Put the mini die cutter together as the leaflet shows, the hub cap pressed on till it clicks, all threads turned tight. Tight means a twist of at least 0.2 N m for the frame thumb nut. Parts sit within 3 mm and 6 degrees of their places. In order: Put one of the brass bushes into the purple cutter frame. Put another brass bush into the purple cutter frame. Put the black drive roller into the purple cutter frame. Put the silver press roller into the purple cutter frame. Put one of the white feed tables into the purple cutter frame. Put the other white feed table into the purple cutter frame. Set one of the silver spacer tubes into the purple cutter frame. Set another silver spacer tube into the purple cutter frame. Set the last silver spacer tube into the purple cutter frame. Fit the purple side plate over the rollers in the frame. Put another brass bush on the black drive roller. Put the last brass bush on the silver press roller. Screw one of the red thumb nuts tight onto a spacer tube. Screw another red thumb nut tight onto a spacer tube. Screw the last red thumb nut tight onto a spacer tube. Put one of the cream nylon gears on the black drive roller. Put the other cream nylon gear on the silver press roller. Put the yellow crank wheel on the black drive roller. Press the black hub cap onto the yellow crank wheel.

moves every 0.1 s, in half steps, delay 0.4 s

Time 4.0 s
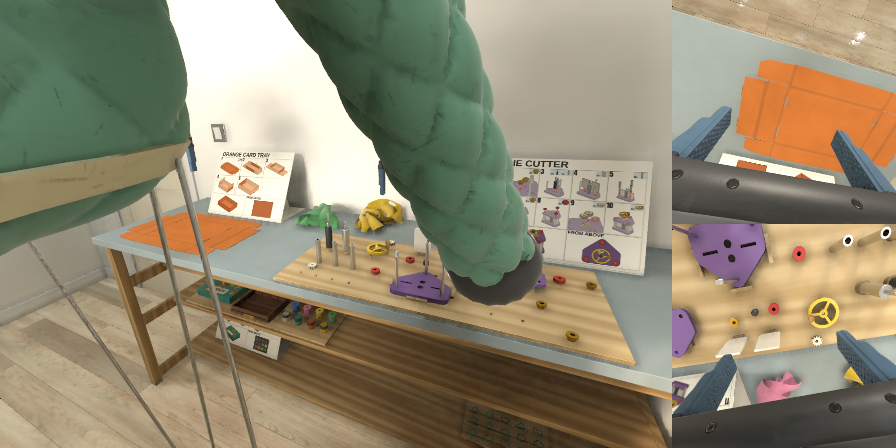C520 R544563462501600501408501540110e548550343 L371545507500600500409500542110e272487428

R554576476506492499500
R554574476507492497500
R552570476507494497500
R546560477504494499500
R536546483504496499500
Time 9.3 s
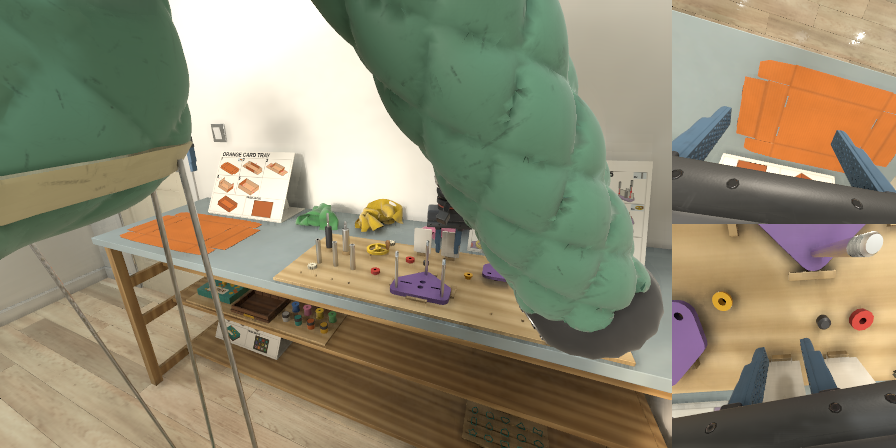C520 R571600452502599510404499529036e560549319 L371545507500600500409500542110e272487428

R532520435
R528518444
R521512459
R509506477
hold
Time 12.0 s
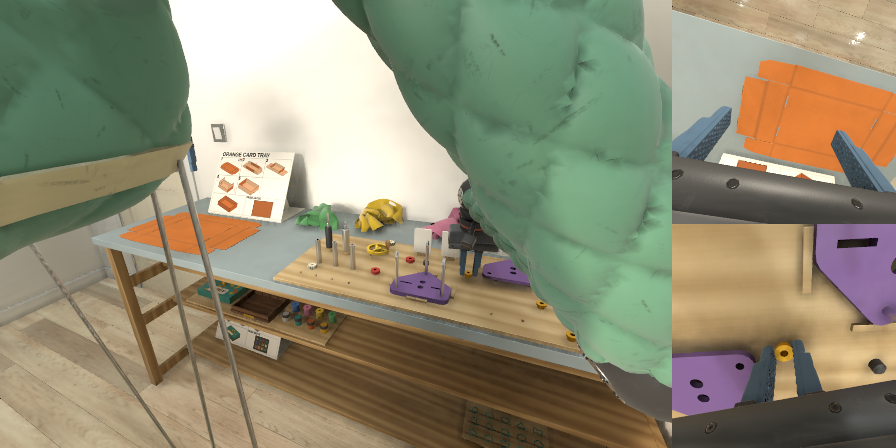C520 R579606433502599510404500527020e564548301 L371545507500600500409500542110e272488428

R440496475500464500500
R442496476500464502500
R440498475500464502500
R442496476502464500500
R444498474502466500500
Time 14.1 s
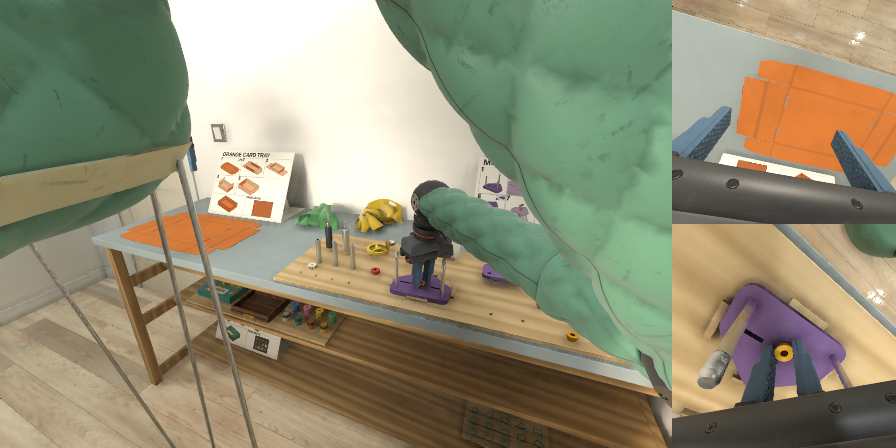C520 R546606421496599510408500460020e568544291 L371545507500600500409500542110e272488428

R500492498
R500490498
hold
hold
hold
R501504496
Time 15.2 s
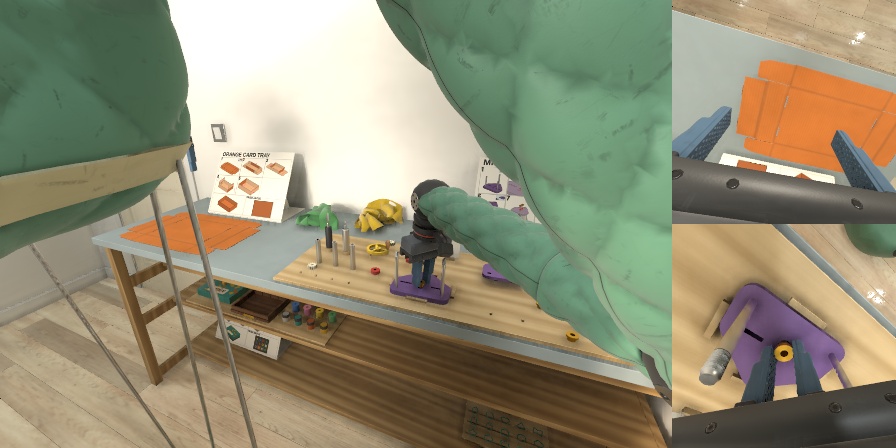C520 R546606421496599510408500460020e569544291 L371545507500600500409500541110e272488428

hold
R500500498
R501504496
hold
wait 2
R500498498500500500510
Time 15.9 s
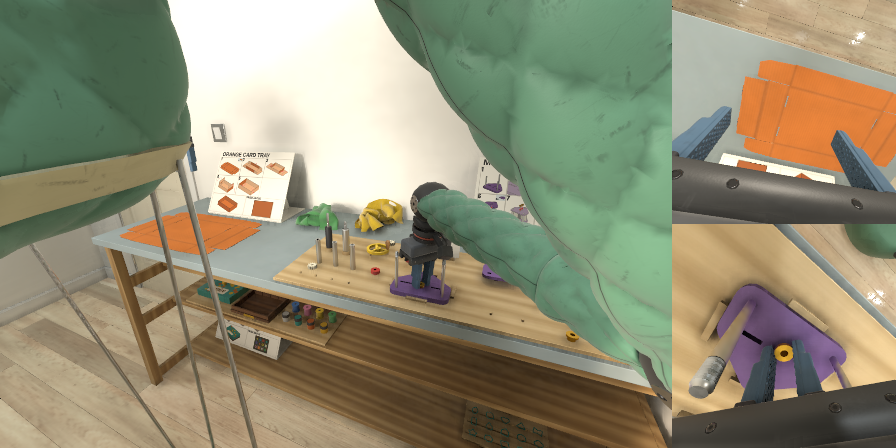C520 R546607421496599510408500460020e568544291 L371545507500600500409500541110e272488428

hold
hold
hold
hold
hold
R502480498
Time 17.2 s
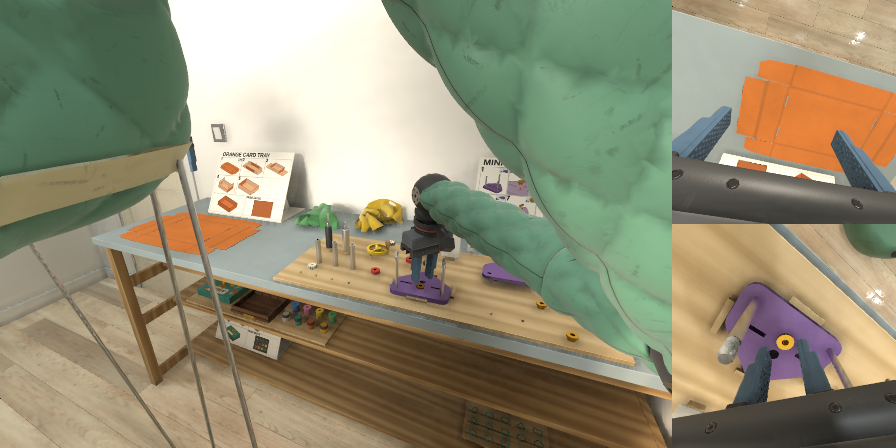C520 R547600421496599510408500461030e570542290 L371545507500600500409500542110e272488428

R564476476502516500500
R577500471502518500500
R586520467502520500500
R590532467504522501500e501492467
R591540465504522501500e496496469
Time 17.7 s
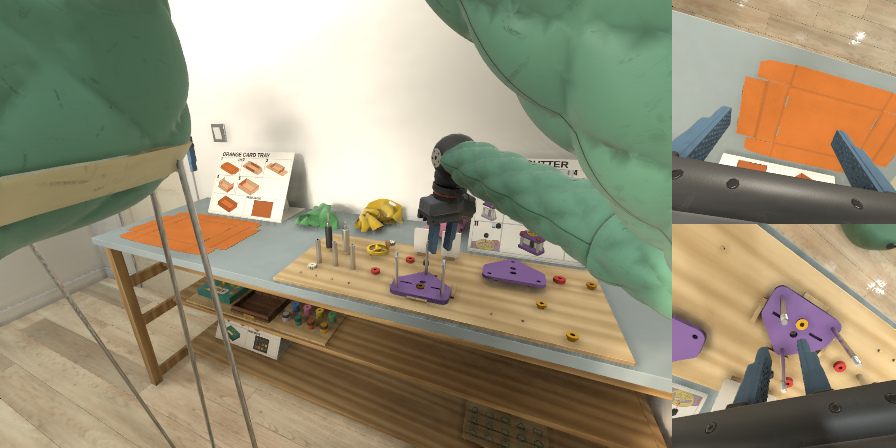C520 R556581417496599511405500469030e578535286 L371545507500600500409500542110e272488428

R588542467502522500500
R588540467502522500500
R586540467502522498500
R584538468502520498500
R577536471502520498500
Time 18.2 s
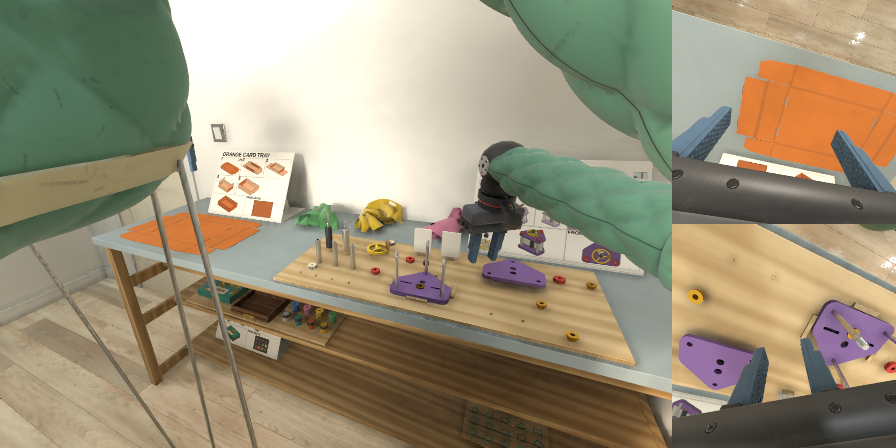C520 R579587410497599514401499487037e580530275 L371544507500600500409500541110e272488428

R562526478502516498500
R542518482502510498500
R522508490502506498500
R507500495
hold
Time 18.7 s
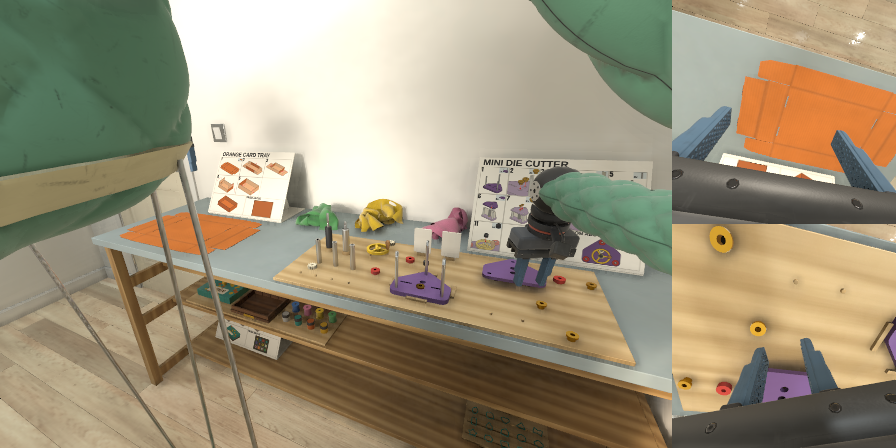C520 R601598402500599516400499506037e580528269 L371544507500600500409500541110e272488428

R498498498500500500500
R498502498
R498520498
R498538498
R498540498
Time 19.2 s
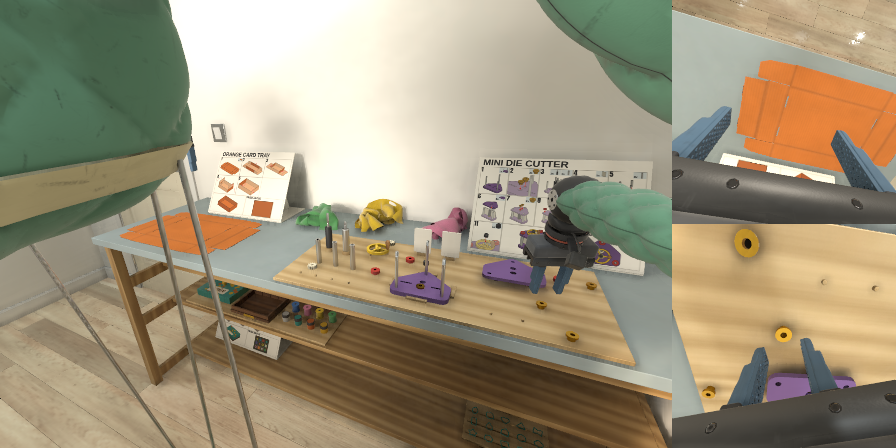C520 R607600400502598517401500512037e580528267 L371544507500600500409500542110e272488428

R500526498
R500512498
R500506498
hold
hold
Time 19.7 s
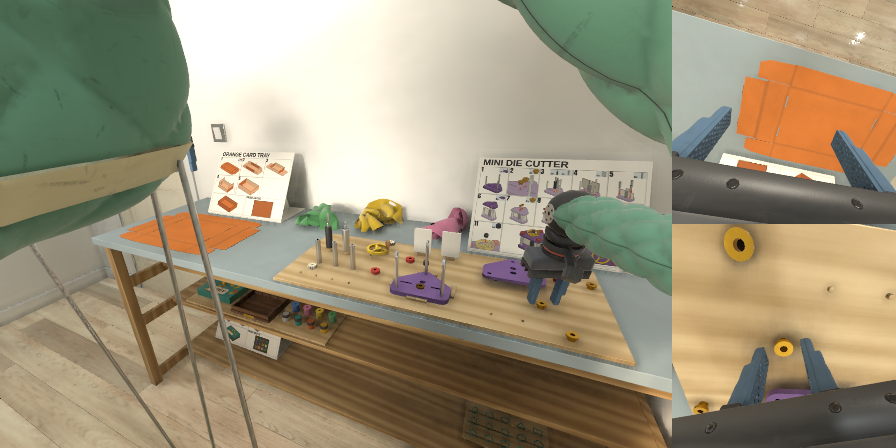C520 R607608400502598517401500512037e578531268 L371544507500600500409500541110e272488428

R498498498500500500464
hold
hold
hold
hold
hold
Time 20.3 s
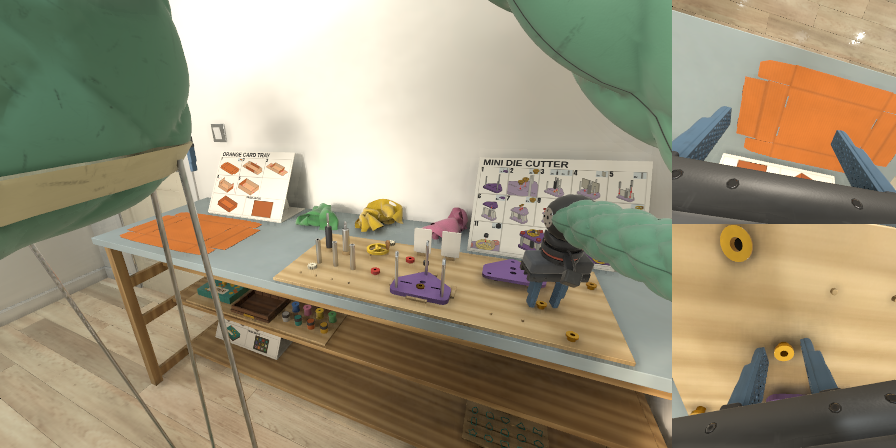C520 R607609400502599517401500512037e577531269 L371544507500600500409500541110e272488428

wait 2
R496476501
R487456505
R469460512
R449476520
R429484530
R415488538
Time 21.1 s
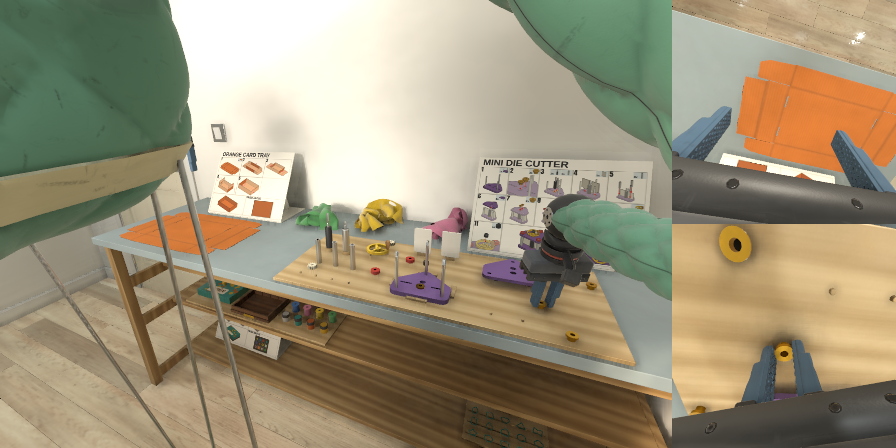C520 R606608400502598517401500512019e578531269 L371544507500600500409500541110e272488428

R412490541e469540541
R412490539
R410492539
R408492540
R410494539
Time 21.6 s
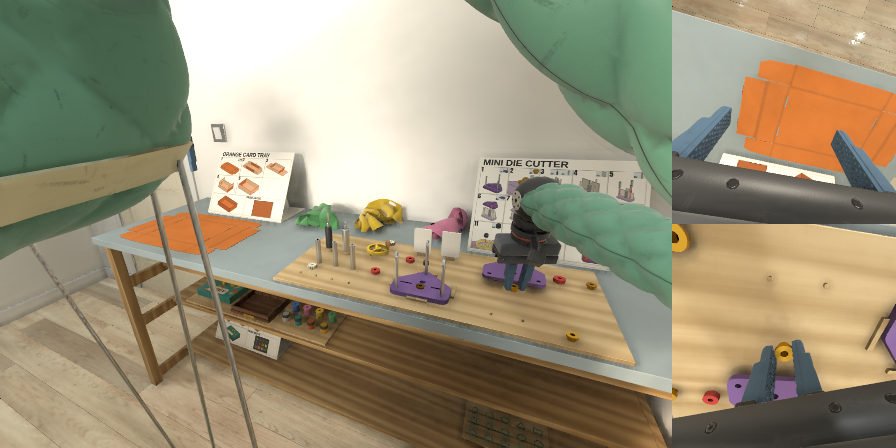C520 R592601407502599517401500512019e576534272 L371544507500600500409500541110e272488428

R413494537
R415500536
R421502535
R442508525
R458510518
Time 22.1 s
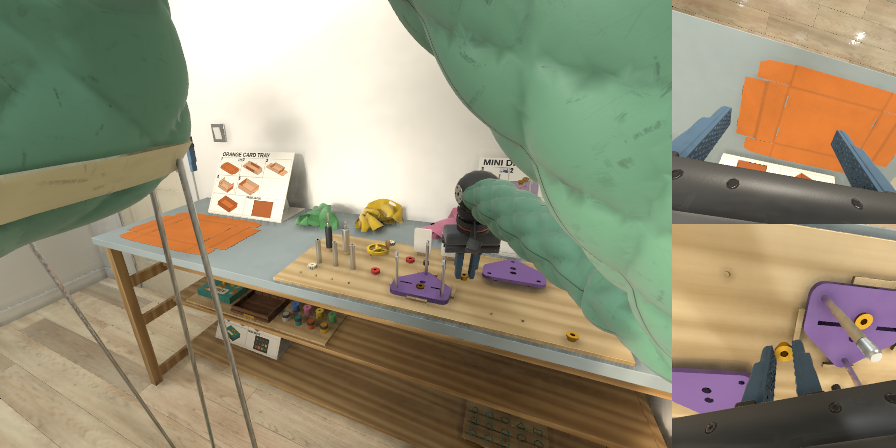C520 R568599418502598517401500512019e568543282 L371545507500600500409500542110e272487428

R480506506
R494502501
hold
hold
R500510498
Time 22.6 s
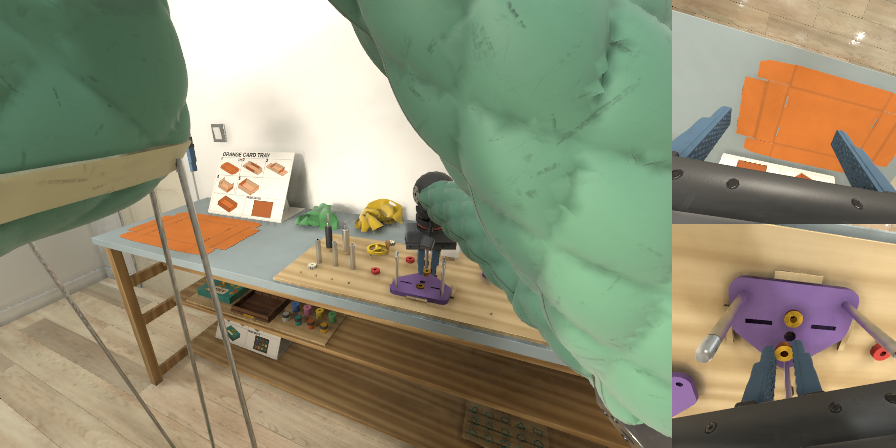C520 R550601426502599517401500512019e560550290 L371545508500600500409500542110e272488428

R500522498
R501524496
R501516496
hold
R500502498
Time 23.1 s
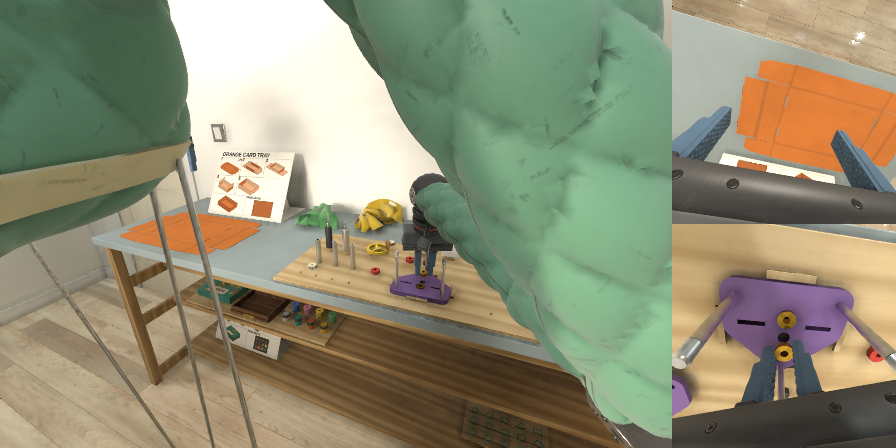C520 R549603427502599517401500512019e559551291 L371544507500600500409500541110e272487428

hold
hold
R500496498
R500490498
hold
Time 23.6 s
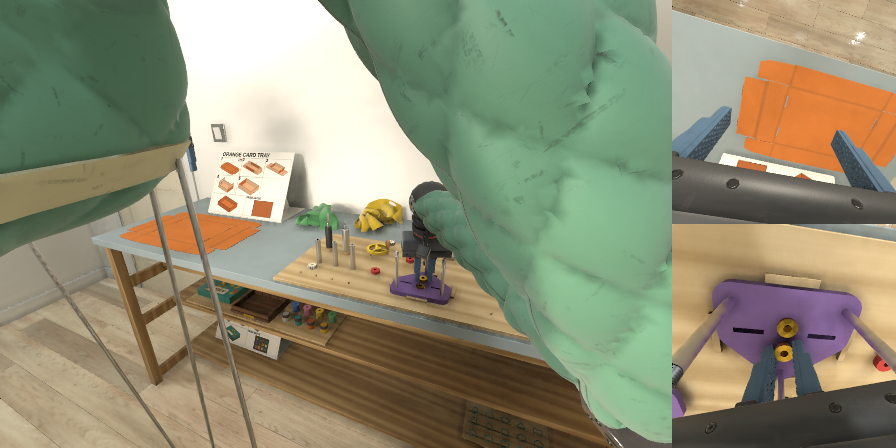C520 R549606427502598517401500512019e558551291 L371544507500600500409500541110e272488428

R501492496
R501496496
hold
hold
R501504496
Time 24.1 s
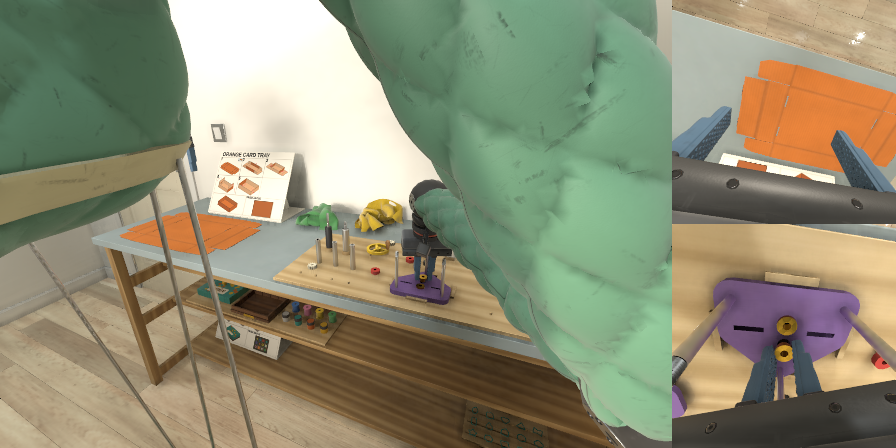C520 R549605427502599517401500512019e558551291 L371545508500600500409500542110e272488428

R501510496
R501508496
hold
hold
R500496498
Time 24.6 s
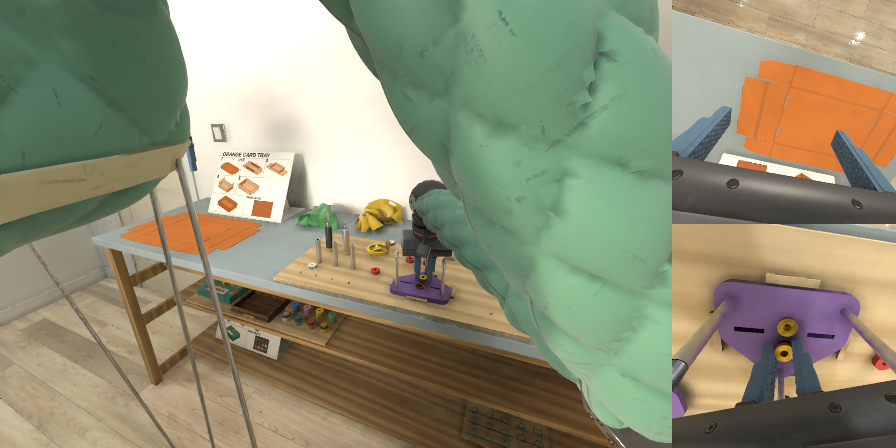C520 R549606426502599517401500512019e558551291 L371545507500600500409500541110e272488428

R500492498
R500490498
R501494496
hold
hold
R500504498
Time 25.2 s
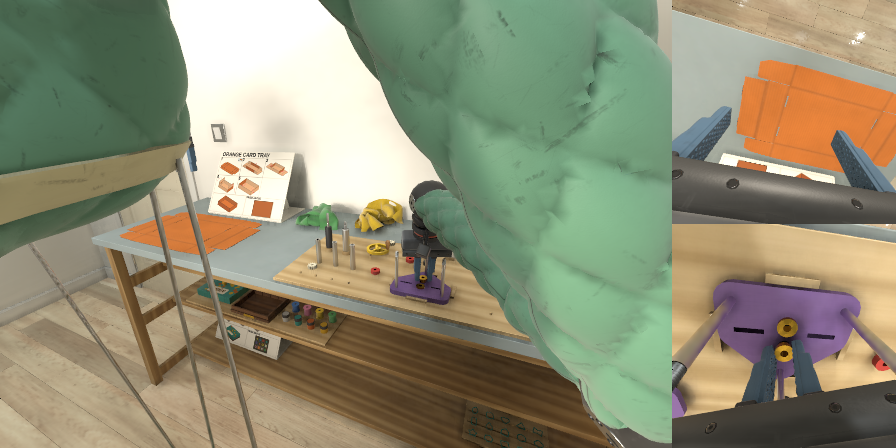C520 R549606427502599517401500512019e558551291 L371545508500600500409500541110e272488428

R500508498
R500506498
hold
hold
R500496498
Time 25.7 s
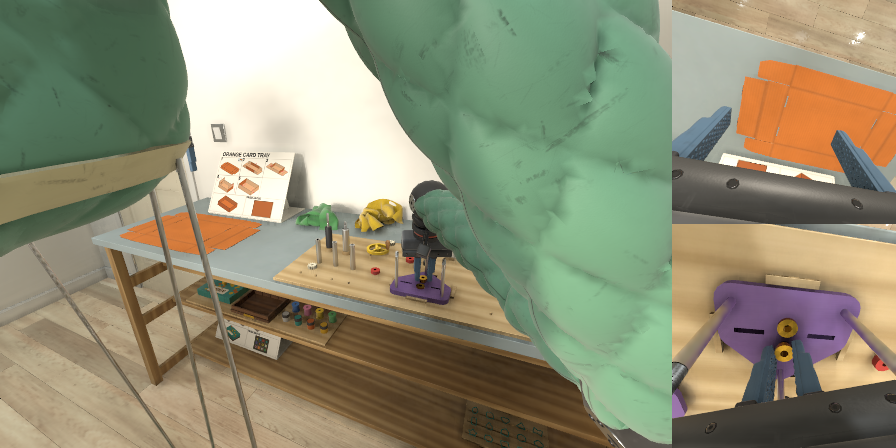C520 R549606426502599517401500512019e558551291 L371544507500600500409500541110e272487428

R500492498
R502490498
hold
hold
hold
R499504496
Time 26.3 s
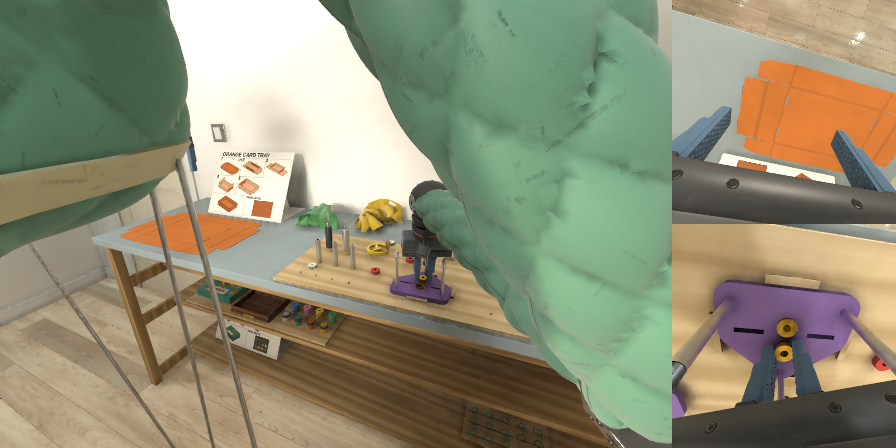C520 R549606427502599517401500512019e558551291 L371545507500600500409500541110e272488428

R499510496500500498500
hold
R500502498
hold
hold
R500494498
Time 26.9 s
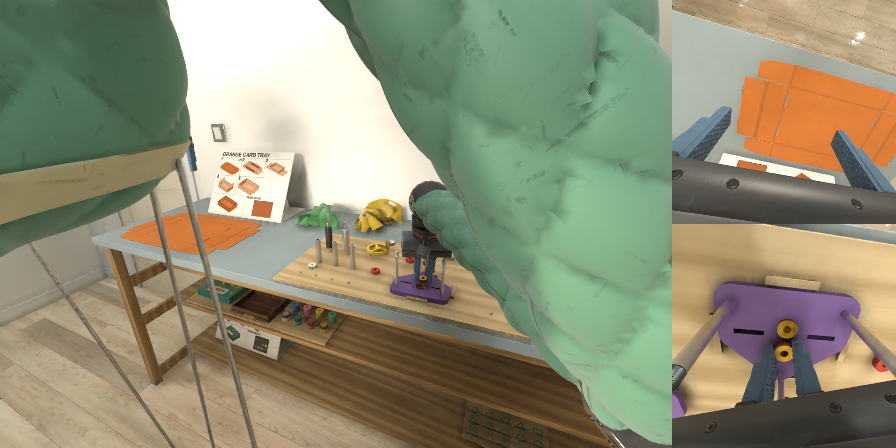C520 R549606426502598517401500512019e558551290 L371545507500600500409500541110e272488428

R500484498
R500476498
R501474496
R501480496
hold
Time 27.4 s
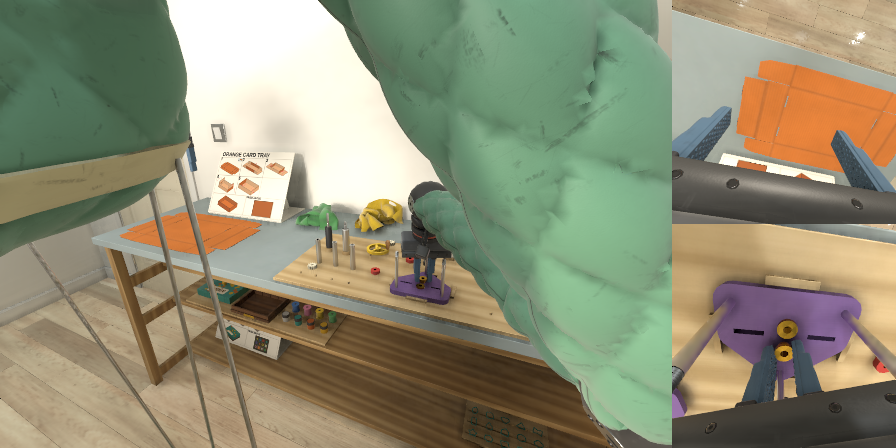C520 R549606426503598517401501512019e558551291 L371545507500600500409500541110e272488428

hold
hold
R502512500
R502524500500500502500
R500524500
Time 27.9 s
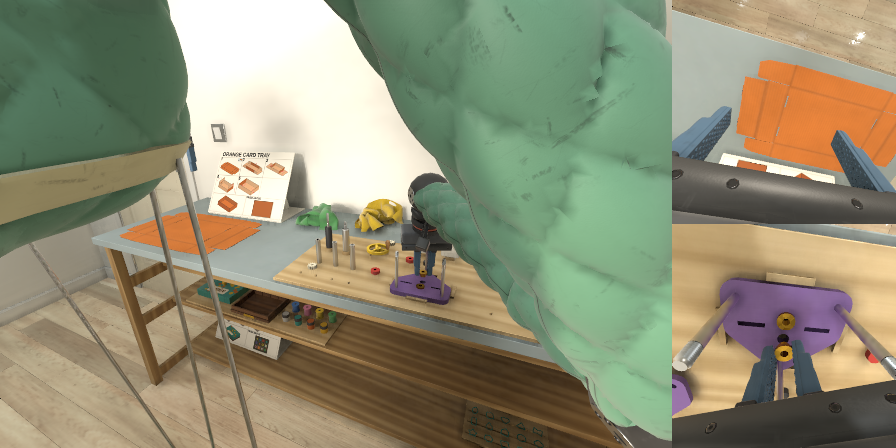C520 R548602426503598517401501512019e559551290 L371544507500600500409500542110e272487428

R500516498
R500508498
hold
hold
hold
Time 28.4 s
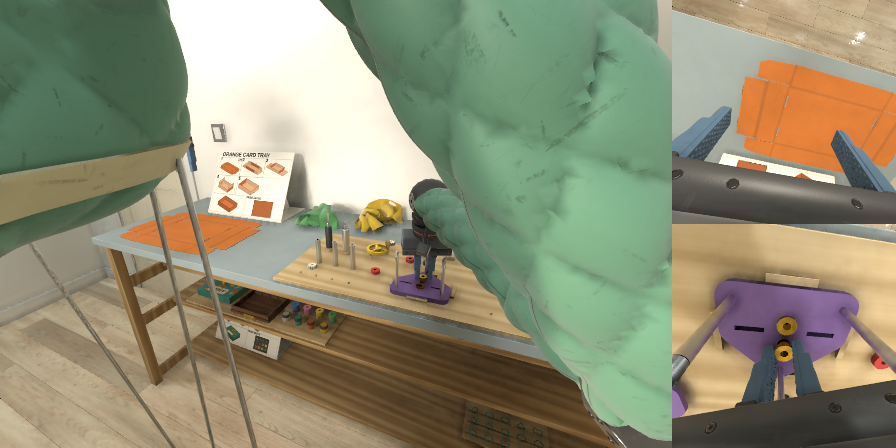C520 R549606427502599517401500512019e558551291 L371545507500600500409500541110e272488428

R500496498
R500490498
hold
hold
hold
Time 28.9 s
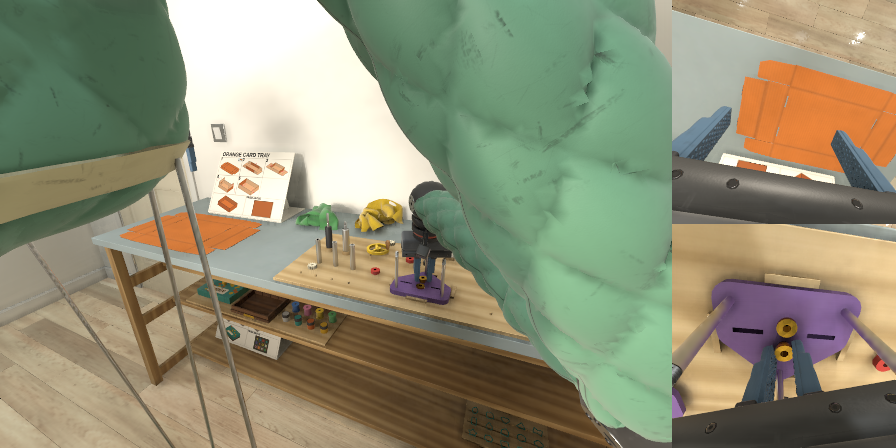C520 R549606427502599517401500511019e558551291 L371545507500600500409500541110e272488428

R501502496
R503508496
R503508496
hold
hold
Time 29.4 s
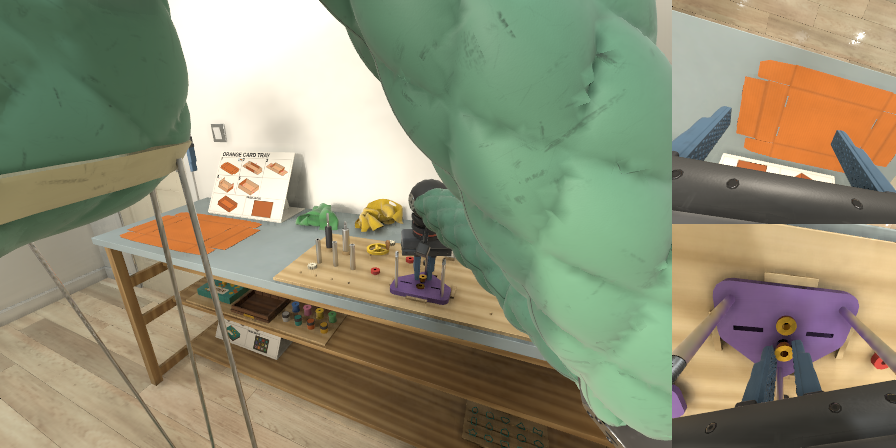C520 R549605427502599517401500512019e558551291 L371544507500600500409500542110e272487428

R501496496
R501490496
hold
hold
R500496498
hold
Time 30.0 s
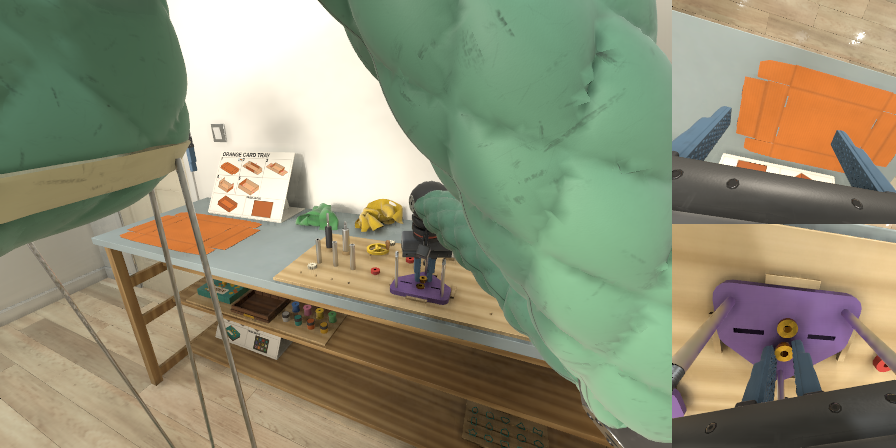C520 R549606427502599517401500512019e558551291 L371545507500600500409500541110e272488428

hold
R502504500
R502510502
hold
hold
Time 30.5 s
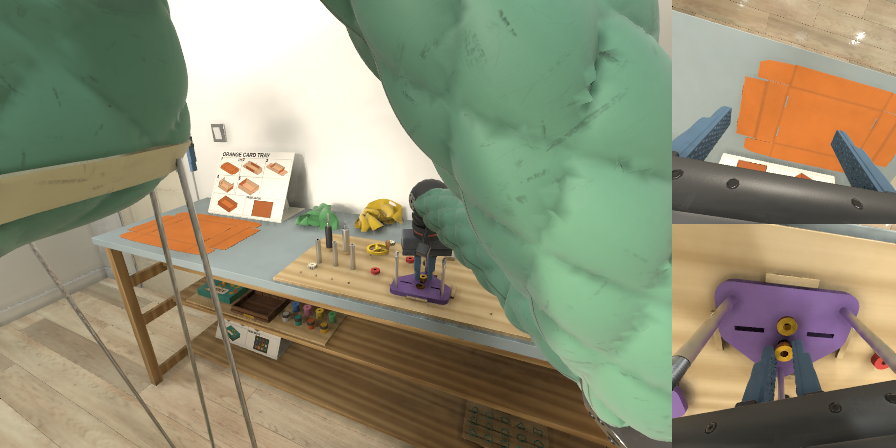C520 R549605427502599517401500512019e559551291 L371544507500600500409500542110e272487428

hold
R500496498
R500490498
R500490498
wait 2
R499502494
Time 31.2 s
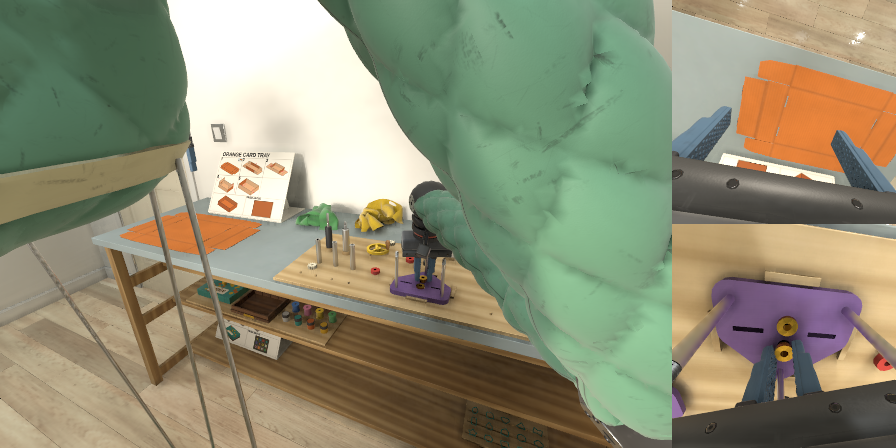C520 R549606427502599517401500512019e558551291 L371545507500600500409500541110e272488428

R500508490
hold
R501502496
hold
hold
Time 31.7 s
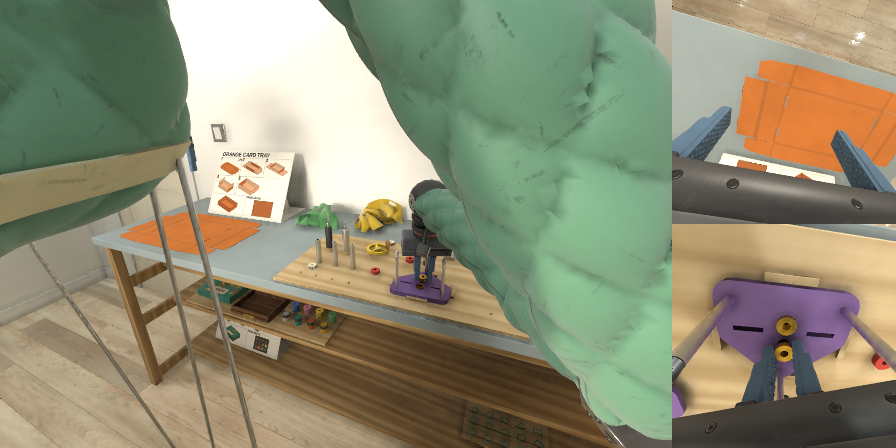C520 R549606427502599517401500512019e558551291 L371545507500600500409500542110e272487428

R500496498
R500490498
hold
R501494496
hold
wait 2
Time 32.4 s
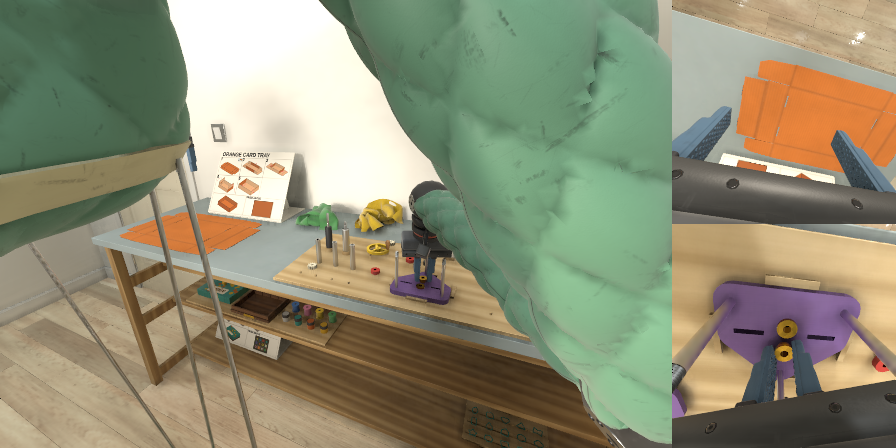C520 R549606426502599517401500512019e558551291 L371545507500600500409500541110e272488428

R502500500
R502502500
R500502498
R500500498502500498500
hold
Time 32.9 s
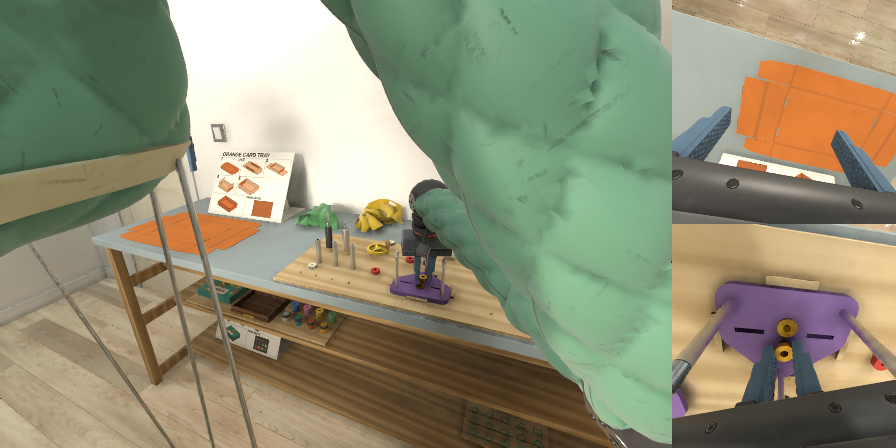C520 R549605426502599517401500512019e559551290 L371545507500600500409500541110e272487428

hold
R500500498
hold
R498500498
hold
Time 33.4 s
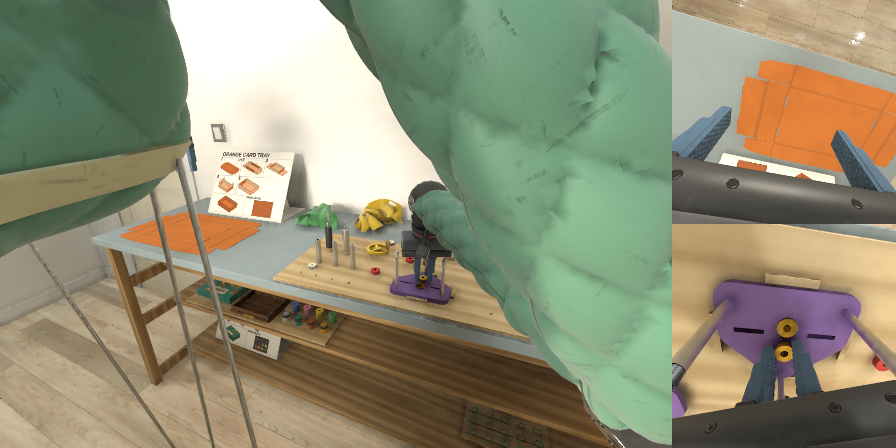C520 R549606427502598518401500512019e558551290 L371545507500600500409500542110e272488428

R501500496
hold
hold
R500500498
hold
